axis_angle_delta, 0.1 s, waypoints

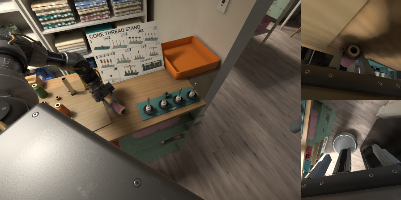R 362 -221 1269, 0 0 -100, 0 -100 0, 110. L 390 414 882, -9 -70 -71, 99 -13 0, 39. Base. Head 29 54. Camera 114 36 1526, 51 29 -81, 49 -87 0

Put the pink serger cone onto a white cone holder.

right position: 0.1 0.0 0.0
left position: 0.1 0.0 0.0; rotation: 0.96 0.26 -0.02 0.5; gripper: 2.9
base: 0.0 0.0 0.0
head: -0.7 0.0
